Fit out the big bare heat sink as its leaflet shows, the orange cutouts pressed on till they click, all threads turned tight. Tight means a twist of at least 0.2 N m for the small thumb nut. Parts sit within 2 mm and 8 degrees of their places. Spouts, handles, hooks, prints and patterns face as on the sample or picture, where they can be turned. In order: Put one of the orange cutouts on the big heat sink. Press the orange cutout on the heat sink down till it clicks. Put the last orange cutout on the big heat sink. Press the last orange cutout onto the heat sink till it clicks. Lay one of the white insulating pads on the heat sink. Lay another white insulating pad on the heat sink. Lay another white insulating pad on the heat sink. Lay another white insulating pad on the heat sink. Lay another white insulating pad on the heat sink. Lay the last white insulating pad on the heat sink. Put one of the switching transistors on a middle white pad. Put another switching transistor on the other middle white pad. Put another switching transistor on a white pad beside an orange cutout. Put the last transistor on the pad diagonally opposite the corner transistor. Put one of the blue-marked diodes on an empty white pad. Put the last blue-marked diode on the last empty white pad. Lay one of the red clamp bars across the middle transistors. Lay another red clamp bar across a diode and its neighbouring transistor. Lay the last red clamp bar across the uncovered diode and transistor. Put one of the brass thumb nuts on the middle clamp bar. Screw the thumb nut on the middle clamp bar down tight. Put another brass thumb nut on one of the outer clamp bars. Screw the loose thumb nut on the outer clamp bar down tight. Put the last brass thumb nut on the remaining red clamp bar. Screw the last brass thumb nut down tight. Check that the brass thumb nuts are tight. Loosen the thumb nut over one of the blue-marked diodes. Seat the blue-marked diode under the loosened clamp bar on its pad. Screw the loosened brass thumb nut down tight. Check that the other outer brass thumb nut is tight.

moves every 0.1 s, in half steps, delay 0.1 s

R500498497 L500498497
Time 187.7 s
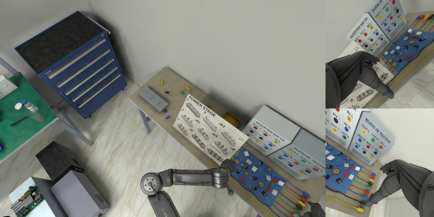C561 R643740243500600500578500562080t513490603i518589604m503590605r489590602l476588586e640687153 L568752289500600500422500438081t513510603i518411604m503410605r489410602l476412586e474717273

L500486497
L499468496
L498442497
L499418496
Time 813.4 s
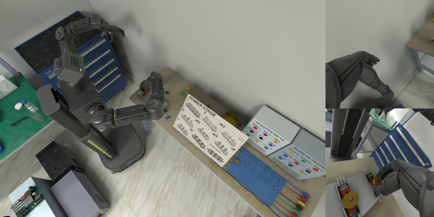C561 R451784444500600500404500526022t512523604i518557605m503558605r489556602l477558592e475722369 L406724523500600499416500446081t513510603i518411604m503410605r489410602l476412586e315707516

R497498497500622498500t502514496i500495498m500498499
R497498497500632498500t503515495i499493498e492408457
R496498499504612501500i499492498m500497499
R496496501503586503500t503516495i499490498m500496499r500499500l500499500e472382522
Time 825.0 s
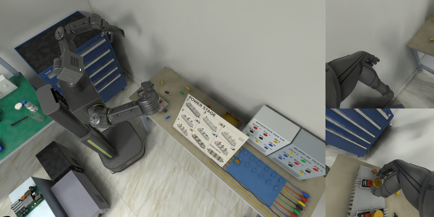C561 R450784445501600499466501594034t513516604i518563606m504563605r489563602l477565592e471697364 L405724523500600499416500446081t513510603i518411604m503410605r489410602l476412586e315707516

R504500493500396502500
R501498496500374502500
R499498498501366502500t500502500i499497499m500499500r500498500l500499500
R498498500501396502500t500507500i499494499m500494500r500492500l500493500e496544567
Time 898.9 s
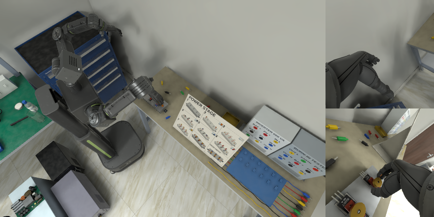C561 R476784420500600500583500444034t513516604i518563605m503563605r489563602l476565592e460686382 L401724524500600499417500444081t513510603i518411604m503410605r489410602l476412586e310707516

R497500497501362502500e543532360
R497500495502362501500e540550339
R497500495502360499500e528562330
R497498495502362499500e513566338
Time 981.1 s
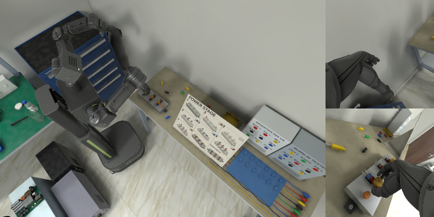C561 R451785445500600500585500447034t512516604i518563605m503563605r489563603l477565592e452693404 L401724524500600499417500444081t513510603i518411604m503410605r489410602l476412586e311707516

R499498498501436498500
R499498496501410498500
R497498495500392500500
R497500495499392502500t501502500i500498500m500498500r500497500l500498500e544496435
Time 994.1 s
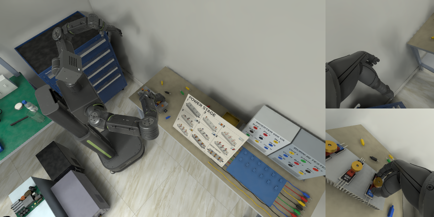C561 R475785420500600500570500571034t512516604i518563606m504563606r489563602l477564591e470709336 L401724524500600499417500444081t513510603i518411604m503410605r489410602l476412586e311707516

R501500496500424500500t500502500i500496499m500496499r500497500l500497500e487540453
R501498498502444499500t500508500i500494499m500491499r500492500l500491500
R501498498502468499500t500511500i500494500m500496500r500490500l500494500
Rt500504500m500502500r500495500l500495500
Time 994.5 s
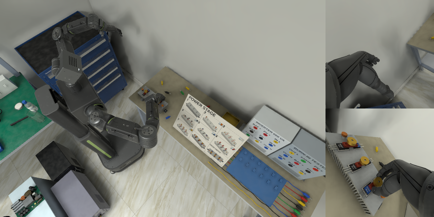C561 R475785420500600500538500593025t512520604i518558605m504557605r489558602l477559592e468716328 L401724524500600500417500444081t513510603i518411604m503410605r489410602l476412586e310707516

R499498498500500500500t500499500i500496500r500496500l500496500
Rt501505498m500497499
R498500499500506500500t502520493i499490497m500492498
R498500499500524500500t503526491i499487496m500490498
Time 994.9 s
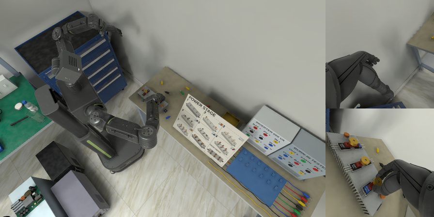C561 R475785420500600500536500593021t513523604i518556606m504558605r489553602l477554591e468716327 L401724524500600499417500444081t513510603i518411604m503410605r489410602l476412586e310707516

R498500499500544500500t503524491i499487495
R498498499500556500500t503525490i499485495
R499498502500556500500t505528488i499484494m500493497
R500498500501552498500t507526489i499485495
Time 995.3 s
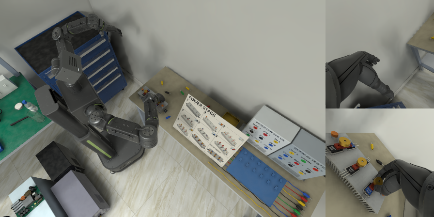C561 R475785420500600500557500582017t509526604i518555605m503556605r489552602l477554591e468718328 L401724524500600500417500444081t513510603i518411604m503410605r489410602l476412586e310707516

R502498501501552498500t509527488i499485495m500492497
R502498499501552498500t511531485i499484494m500491497e513500537
R502498501500552500500t512531484i499483493
R502498501500552500500t514531484
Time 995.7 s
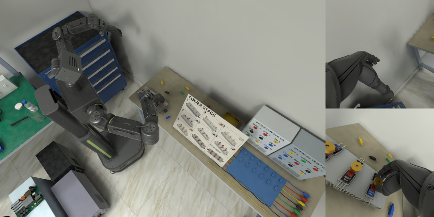C561 R475785420500600500579500561016t505527603i519554605m503556605r489552602l477554591e470719333 L401724524500600500417500444081t513510603i518411604m503410605r489410602l476412586e310707516

R502498501500550500500t512524490i498488496m500492497e513494547
R500498500500538500500t506508498i499496499m500497499e510484542
Rt502499500i499501500m501501500r500501500l500501500
R501498498498510499500t503498500i499502500m501502500r500502500l500502500
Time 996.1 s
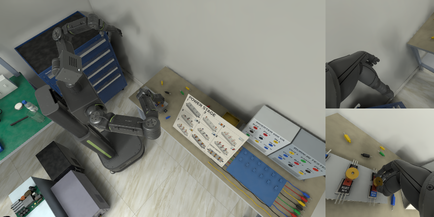C561 R475785420500600500592500539016t502526602i520554605m503556605r489552602l477554591e472718340 L401724524500600500417500444081t513510603i518411604m503410605r489410602l476412586e311707516

Rt503498500i499503500m500503500r500503500l500503500
Rt503499500i500503500m500503500r500503500l500503500
Rt503494501i500506500m500506500r500507500l500507500
Rt506492501i499507500r500508500l500508500
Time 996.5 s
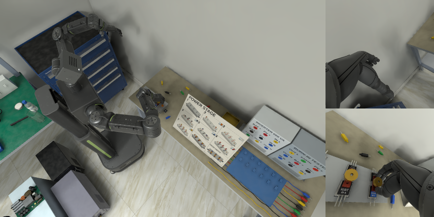C561 R475785420500600500593500537023t505523603i519558605m503559605r489556602l477557592e473717342 L401724524500600500417500444081t513510603i518411604m503410605r489410602l476412586e311707516

Rt506494501i499504500m500502500
hold
Rt503499501
Rl500501500
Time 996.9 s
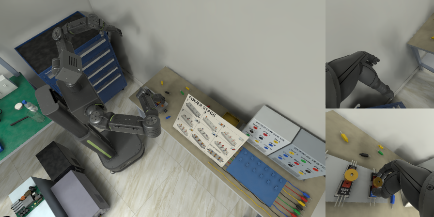C561 R475785420500600500593500537034t511516604i518563605m503563605r489563602l477564592e473717342 L401724524500600500417500444081t513510603i518411604m503410605r489410602l476412586e311707516

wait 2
R499484498e498486499
R499468498t500497500i500503501m500504501r500503500l500503500e496470499
R501448496t500492500i500509501m500509501r500509500l500509500e493454496
R503434495t500486500i500513500m500514500r500514500l500513499e488438489
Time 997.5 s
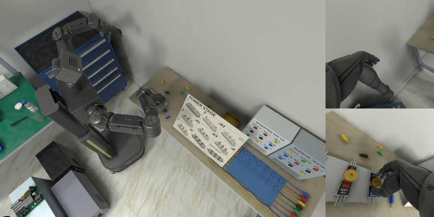C561 R475783420500600500593500537036t512515605i518564605m503563605r489564602l477566592e472715342 L401724524500600499417500444081t513510603i518411604m503410605r489410602l476412586e311707516

R509428490t500483500i499516500m500516500r500516500l500514497e485442478
R515426483t500482499i499514500m500517500r500516500l500512495
R523426475t500487498i500510499m500513499l500509496
R528428470i500507498r500508500l500506497
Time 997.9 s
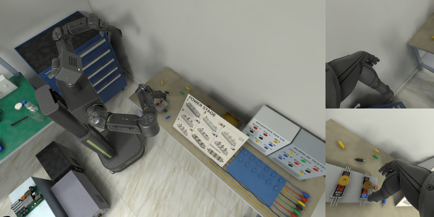C561 R477772419500600500593500537074t512496605i517583606m503582606r489582603l476582589e470706339 L401724524500600499417500444081t513510603i518411604m503410605r489410602l476412586e311707516

R529438468
R524450473m500501500
R515468481
hold
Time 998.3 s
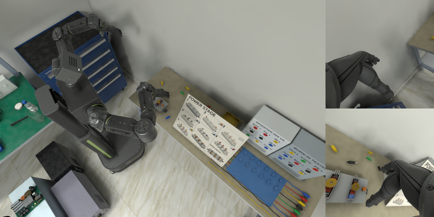C561 R481761414500600500593500537080t512490603i517586605m503590605r489590602l476588586e467704330 L401724524500600500417500444081t513510603i518411604m503410605r489410602l476412586e311707516

hold
hold
hold
hold
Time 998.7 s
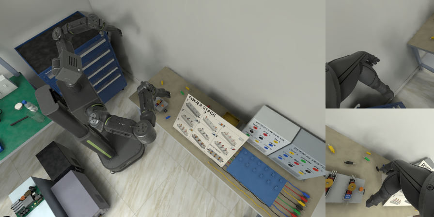C561 R483759413500600500593500537080t512489603i517586605m503590605r489590602l476588586e466704329 L401724524500600499417500444081t513510603i518411604m503410605r489410602l476412586e311707516

hold
hold
hold
hold
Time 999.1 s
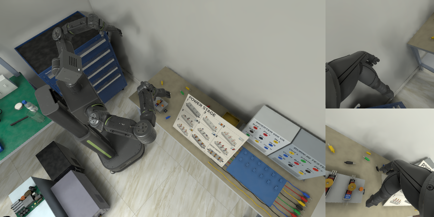C561 R482759413500600500593500537080t512489603i517586605m503590605r489590602l476588586e466704329 L401724524500600500417500444081t513510603i518411604m503410605r489410602l476412586e311707516

hold
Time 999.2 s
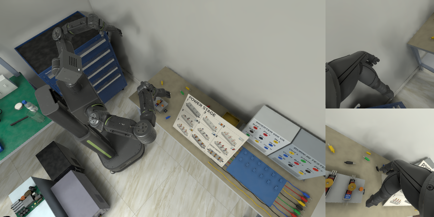C561 R482759413500600500593500537080t512489603i517587605m503590605r489590602l476588586e466704329 L401724524500600500417500444081t513510603i518411604m503410605r489410602l476412586e311707516

hold
hold
hold
hold
hold
hold
hold
Ri500502499
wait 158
done
